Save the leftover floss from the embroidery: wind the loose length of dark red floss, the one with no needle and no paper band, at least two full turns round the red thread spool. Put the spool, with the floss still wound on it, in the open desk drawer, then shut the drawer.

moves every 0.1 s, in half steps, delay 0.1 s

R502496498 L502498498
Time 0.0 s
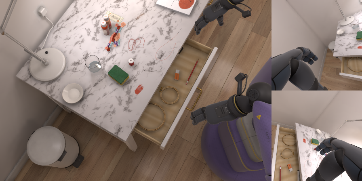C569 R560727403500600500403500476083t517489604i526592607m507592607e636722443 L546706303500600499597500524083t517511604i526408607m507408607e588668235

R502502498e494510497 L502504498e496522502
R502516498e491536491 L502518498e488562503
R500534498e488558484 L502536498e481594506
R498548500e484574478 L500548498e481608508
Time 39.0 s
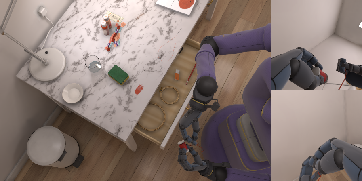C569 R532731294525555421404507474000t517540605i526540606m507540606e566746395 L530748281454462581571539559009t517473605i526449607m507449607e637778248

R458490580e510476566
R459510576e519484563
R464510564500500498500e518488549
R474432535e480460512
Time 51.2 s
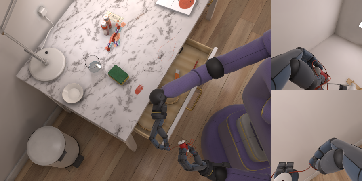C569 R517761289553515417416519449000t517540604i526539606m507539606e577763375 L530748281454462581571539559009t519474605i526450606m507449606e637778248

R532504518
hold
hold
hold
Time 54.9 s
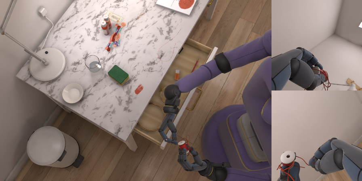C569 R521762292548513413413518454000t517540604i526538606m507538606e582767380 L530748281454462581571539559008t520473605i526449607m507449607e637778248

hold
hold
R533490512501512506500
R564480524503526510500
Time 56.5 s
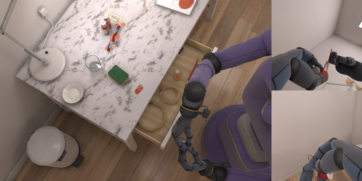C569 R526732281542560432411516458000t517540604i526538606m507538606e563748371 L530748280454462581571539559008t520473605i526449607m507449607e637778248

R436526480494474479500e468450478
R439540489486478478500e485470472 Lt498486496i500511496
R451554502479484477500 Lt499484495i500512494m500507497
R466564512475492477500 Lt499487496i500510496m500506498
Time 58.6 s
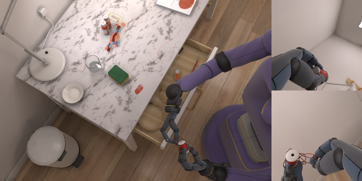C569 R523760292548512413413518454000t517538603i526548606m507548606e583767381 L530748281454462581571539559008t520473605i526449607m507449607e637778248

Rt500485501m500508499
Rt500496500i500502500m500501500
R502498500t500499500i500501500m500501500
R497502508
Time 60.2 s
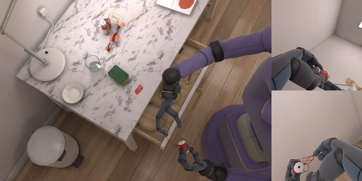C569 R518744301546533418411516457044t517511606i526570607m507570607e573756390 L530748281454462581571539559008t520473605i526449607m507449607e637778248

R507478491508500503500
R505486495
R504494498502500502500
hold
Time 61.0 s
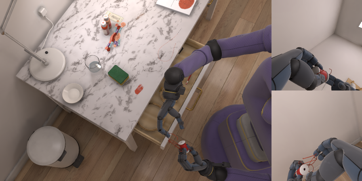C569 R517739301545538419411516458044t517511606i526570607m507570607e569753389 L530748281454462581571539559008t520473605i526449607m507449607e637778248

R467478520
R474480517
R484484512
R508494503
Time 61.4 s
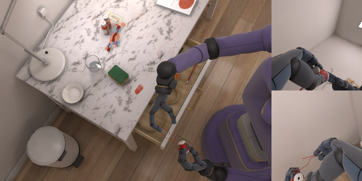C569 R511736305545538419411516457044t517511606i526570607m507570607e566749389 L530748281454462581571539559008t520473605i526449607m507449607e637778248

R531504494
R544512483
R545516475
R534518470
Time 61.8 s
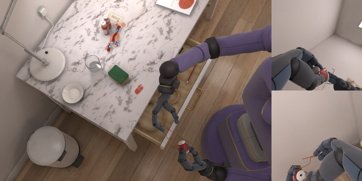C569 R517737303545538419411516458044t517511606i526570607m507570607e570753390 L530748281454462581571539559008t520473605i526449607m507449607e637778248

R522516468
R513514473
R511510479
R507504489
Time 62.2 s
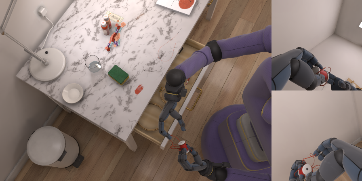C569 R521741297545538419411516458044t517511606i526570607m507570607e571755388 L530748281454462581571539559008t520473605i526449607m507449607e637778248

hold
hold
hold
R493500491500494498500t500512500i500488500m500488500
R480504482501488494500
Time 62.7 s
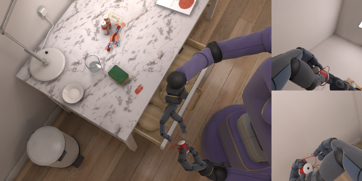C569 R521742296546538419411516457043t517511606i526570607m507570607e570755387 L530748281454462581571539559008t520473605i526449607m507449607e637778248

R464510467501482492500t500512500i500488500m500488500
R457514459501476490500t500504499i500497499m500498499
R457514455501476488500t501516495i500489496m500494498
R469514454501478490500t500502500i500497500m500497500
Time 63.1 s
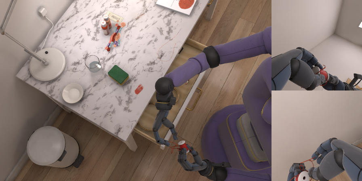C569 R512745288562533429422523443016t517525605i526557606m507557606e562747373 L530748281454462581571539559008t520473605i526449607m507449607e637778248

R491514457t500500501
R512518465500498498500t501506499i500494498m500498500
R521538496489506495500t500498500i500500501m500501500
R523556527475514489500t500498501
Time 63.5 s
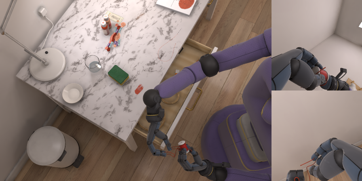C569 R512749281567531432425525438007t517530604i526552606m507552606e563747367 L530748281454462581571539559008t520473605i526449607m507449607e637778248

R537558547473524491500i500503501
R553544549476530495500
R567522546484532500500
R574504541491534505500
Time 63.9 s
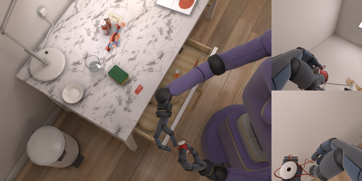C569 R520760290554515417416519449013t517526606i526555606m507555606e581765380 L530748281454462581571539559008t520473605i526449607m507449607e637778248

R577482531501534512500
R576462521508530515500
R568442508516524518500
R555430496524518519500
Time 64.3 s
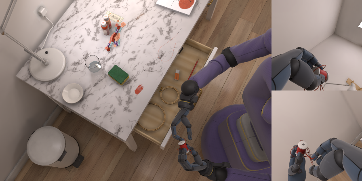C569 R535756296531522407405512471014t517526606i526555606m507555606e596772390 L530748281454462581571540559008t520473605i526449607m507449607e637778248

R534422484530510518500
R515420472534502516500
R492426463535494510500
R475434457534486506500
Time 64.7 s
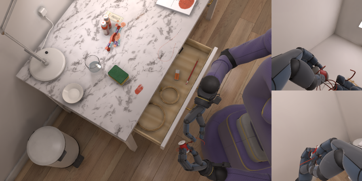C569 R540739290523548415403506478014t517526606i526555606m507555606e582766382 L530748281454462581571539559008t520473605i526449607m507449607e637778248

R457450455530476500500
R443464453523470495500
R435486458514468488500e432420462
R432504466508468483500e447428472
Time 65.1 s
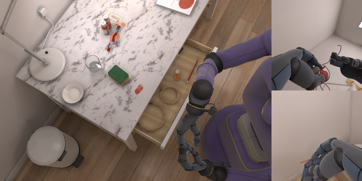C569 R529732281541560431410515459014t517526606i526555606m507555606e564749371 L530748281454462581571539559008t520473605i526449607m507449607e637778248

R434522478498472482500e464446480
R439538487488478478500e478464479
R448552500481484476500e494488479
R459564509475490477500
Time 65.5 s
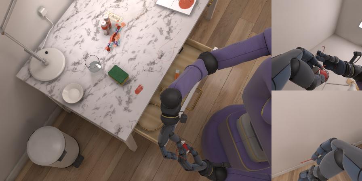C569 R517737278560550437421524444014t517526606i526555606m507555606e559741367 L530748281454462581571539559008t520473605i526449607m507449607e637778248

R477574521472498479500
R496574532470506480500
R519566541470516484500
R537556545471524490500e572586557
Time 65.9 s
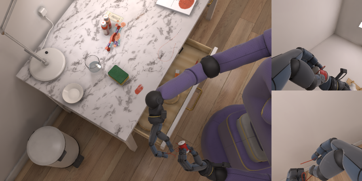C569 R514753282565525429424524439014t517526606i526555606m507555606e567753369 L530748281454462581571539559008t520473605i526449607m507449607e637778248

R553538547478530497500
R565522544486532502500
R572500539493534505500
R575482531501534510500
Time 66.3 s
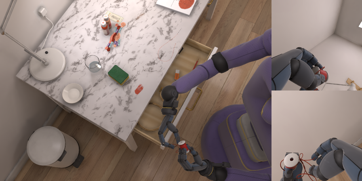C569 R524760292547514413412517455014t517526606i526555606m507555606e586768384 L530748281454462581571540559008t520473605i526449607m507449607e637778248

R574460519508530515500
R568442506518524518500
R551430494526518519500
R532424484530510518500
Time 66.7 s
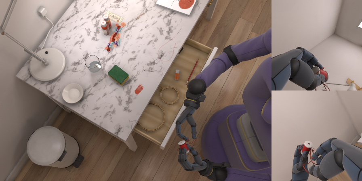C569 R539750295524530408403509477014t517526606i526555606m507555606e594772390 L530748281454462581571540559008t520473605i526449607m507449607e637778248

R511424473533500514500
R492428463535492510500
R473438457534484506500
R457450455530476500500
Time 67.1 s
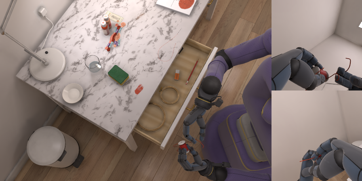C569 R538737289524551417403506476014t517526606i526555606m507555606e576761379 L530748281454462581571539559008t520473605i526449607m507449607e637778248

R443468455523470495500
R435488458516468488500e435422458
R431508468504468482500e451432472
R432524480494472479500e469450474
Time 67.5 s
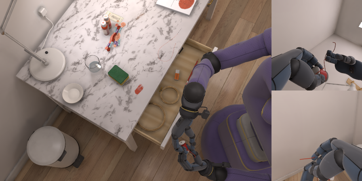C569 R525733279548558434413519454014t517526606i526555606m507555606e561745370 L530748281454462581571539559008t520473605i526449607m507449607e637778248

R439540491487478476500
R452556500481484476500
R464566512475492477500 Li500511495
R483572524470500478500m500501501 Lt499484495i500512495m500507498
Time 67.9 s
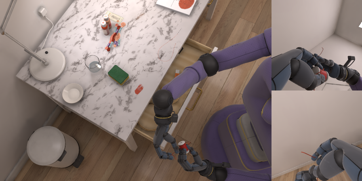C569 R515742278564542436424526441012t517526606i526554606m507554606e561743365 L530748280454462580571539559008t520473605i526449607m507449607e637778248

R504570535468510482500i500501501 Lt499485495i500511495
R523564541469518486500e559578543 Lt499487496i500510496m500506498
R541550545475526493500e574584559
R557534545480532498500e591582565
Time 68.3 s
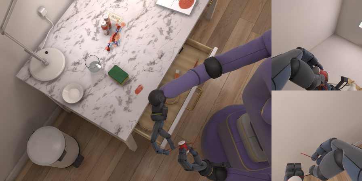C569 R516756286562519423421522442013t518526606i526554607m507554607e573759373 L530748281454463581571539559008t520473605i526450607m507450607e637778248

R554518537486528500500
R532502518492514501500i500501500
hold
Ri500500499
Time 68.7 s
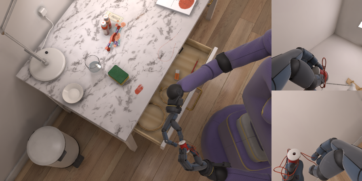C569 R524760292548512413413517454013t517526606i526555607m507555607e584768380 L530748281454462581571540559008t520473605i526450607m507450607e637778248

hold
R504498500
R508496503500502502500
R531492512501514506500
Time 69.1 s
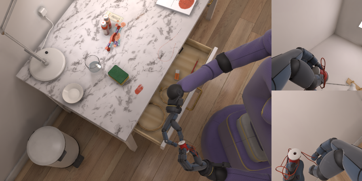C569 R524760292548512413413517454013t517526606i526555606m507555606e585768380 L530748281454462581571539559008t520473605i526450607m507450607e637778248

R556482521505526511500
R568466520510528513500
R563450512516526516500
R551438498522520517500
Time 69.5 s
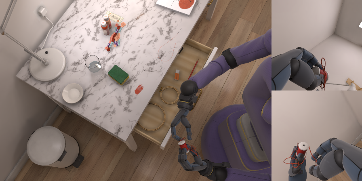C569 R534755295532521408405512470013t517526606i526555606m507555606e596772389 L530748281454462581571540559008t520473605i526450607m507450607e637778248

R536432488526512517500
R517430478530504516500
R502432470533496512500
R484438464533488508500
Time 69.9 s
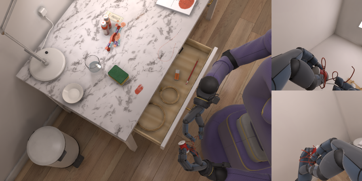C569 R540740291522546414403506478013t517526606i526555606m507555606e585768382 L530748281454462581571539559008t520473605i526450607m507450607e637778248

R469446458530482504500
R455460456525476497500
R447476457519470490500e424420459
R438494464512468485500e437424472
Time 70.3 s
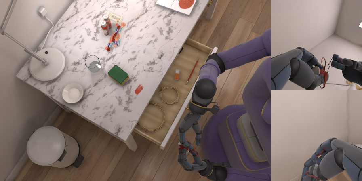C569 R532733283534559427407511466013t517526606i526555606m507555606e566752372 L530748281454462581571539559008t520473605i526450607m507450607e637778248

R435510472504470482500e452432478
R438526483494474479500e470452482
R443540491486478478500e485474474
R451554502479486477500i500501500e501500476
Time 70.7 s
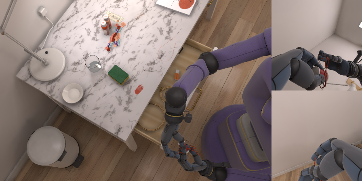C569 R520736278557553437419524446012t517526606i526554606m507554606e559742367 L530748280454462580571539559008t520473605i526450607m507450607e637778248

R464556512476492479500t499494500i500507501m500507501 Lt499486495i500511495
R475530527486498486500t499484499i500519500m500519500 Lt499484494i500512494m500507497
R483498538495500495500t500485500i500522500m500522500 Lt499487496i500510496m500506498
R493482545i500519499m500519499
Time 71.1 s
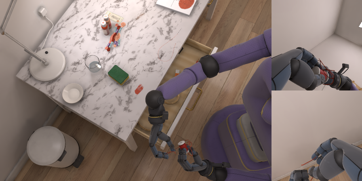C569 R512744282567536435426526439031t516517606i526564607m507564607e560743367 L530748281454463581571539559008t520473605i526450607m507450607e637778248

R501482546500504502500i500512499m500512499 Lt499485495i500511495m500506497
R517486542497514506500i500506499m500506499 Lt499487496i500510495
R533490540495524507500i500502499m500502499
R542492533495524509500i500497500m500497500 Lm500505498
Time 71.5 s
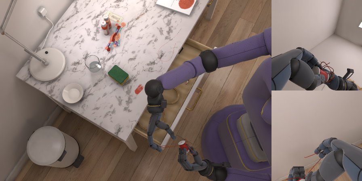C569 R513742291561537430421523444053t517510606i526579606m507579606e564749377 L530748281454462581571539559008t520473605i526450606m507450606e637778248

R541494527495522507500i500493501m500493501
R534496520495518505500i500492501m500492501
R526496515498512504500
R515496508498506504500
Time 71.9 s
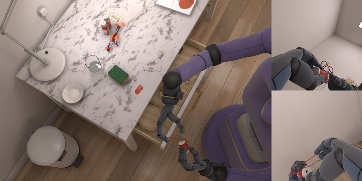C569 R520741296547538420412517456047t517510606i526572606m507572606e571756386 L530748281454462581571540559008t520473605i526450606m507450606e637778248

hold
R502498500500500500500
hold
hold
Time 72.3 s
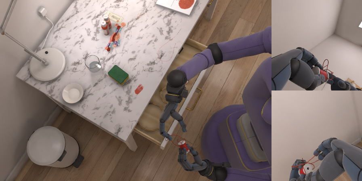C569 R521741297545538419411516458045t517510606i526570606m507570606e572757386 L530748281454462581571539559008t520473605i526450606m507450606e637778248

hold
hold
hold
hold
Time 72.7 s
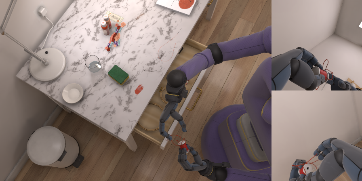C569 R521741297545538419411516458045t517510606i526570606m507570606e572757386 L530748281454462581571539559008t520473605i526450606m507450606e637778248

hold
hold
hold
R509486493t500501499i500497500m500497500
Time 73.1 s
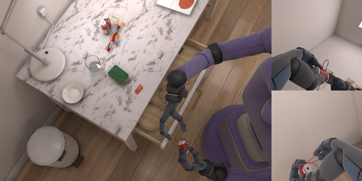C569 R521741297545538419411516458045t517510606i526570606m507570606e572757386 L530748281454462581571539559008t520473605i526450606m507450606e637778248

R516474486t500510499i500488500m500488500
R525460477t500510500
R530452471t500511500i500488500m500488500
R530444471t500509500i500495500m500495500
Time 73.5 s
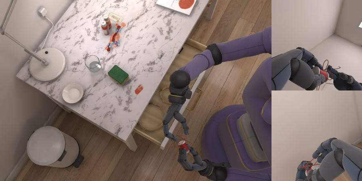C569 R526732292545538419411516458021t517521606i526557606m507557606e570755384 L530748281454462581571539559008t520473605i526450606m507450606e637778248

R527438475t500503500i500496500m500496500
R522434481t500503500
R518432486t500499500i500499500m500499500
R511428493t500507498i500494498m500497499
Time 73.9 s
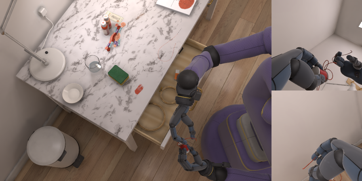C569 R530720288545538419411516458016t517524606i526555606m507555606e565750379 L530748281454462581571539559008t520473605i526450606m507450606e637778248

R506426499t500502500i500499500m500499500 L502498500
R506426501t500507498i500495498m500498499 L502504500
R506426503t500498501i500501501m500502501 L504512500
R504424502t500499501i500502501 L504518498
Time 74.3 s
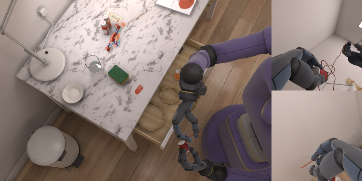C569 R530705288545538419411516458009t517528605i526552605m507552605e559741376 L530750281454462581571539559008t520473605i526450606m507450606e637778248

R504424502 L504520498
R504424500 L504522498
R504424500 L504524500
R506422501 L504526498t499485495i500511495m500506498
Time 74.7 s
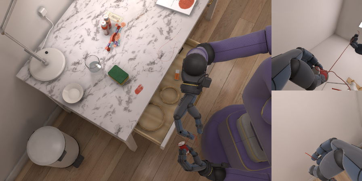C569 R531689289546537419411516457013t517526606i526555607m507555607e553730373 L531755281454462581571539559008t520473605i526450606m507450606e638778249

R504424502 L502524498t498487496i500510496
R504426502500502502500 L502524498
R504426500 L504522500
R506426501 L504522500
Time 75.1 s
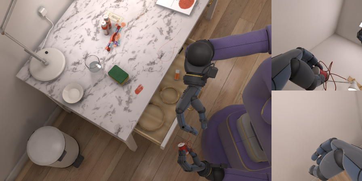C569 R531673289545538419411516458013t517526606i526555607m507555607e550718370 L531760280454462581571539559008t519473605i526450606m507450606e637778249

R506424501 L504522498
R504424502 L502522498
R504426500e496430498 L502522500e489496493
R504426502e499426510 L504522500
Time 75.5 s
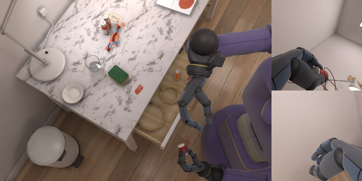C569 R531658289546538419411516457013t517526606i526555607m507555607e548704367 L531766280454462581571539559008t519473605i526450606m507450606e636777249

R504424502 L504524498
R506424503 L504524500
R506426501e510428501 L504522500
R504426500502502500500e515424506 L504522500
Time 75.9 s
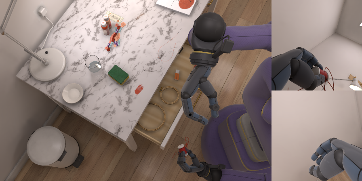C569 R532642289546538419411516457013t517526606i526555607m507555607e550688367 L531772280454462581571539559008t519473605i526450606m507450606e635777249

R503424504 L504522500e486496496
R506432501 L502522500e485498492
R504442500 L502524498e485498494
R504450500 L502518498
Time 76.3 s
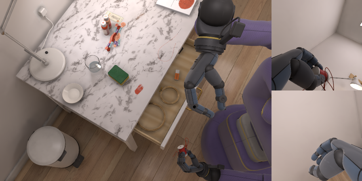C569 R532628290545538420411517458013t517526606i526555607m507555607e554674365 L531777280454462581571539559008t519473605i526450606m507450606e632776248

R506462503 L504514498
R504480500
hold
hold
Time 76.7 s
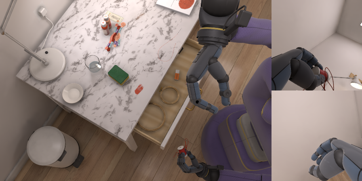C569 R532623290545538420411516458013t517526606i526555607m507555607e556669364 L532779280454462581571539559008t519473605i526450606m507450606e631776249

hold
hold
L502498500
hold
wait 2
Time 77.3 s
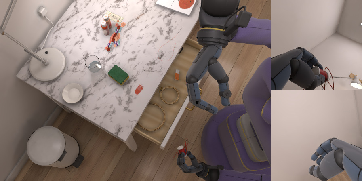C569 R532623290545538419411516458013t517526606i526555607m507555607e556669364 L532779280454462581571539559008t519473605i526450606m507450606e631776249

hold
hold
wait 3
R500516504t500492500i500508500m500508500 L502490500
R493538509 L502482500
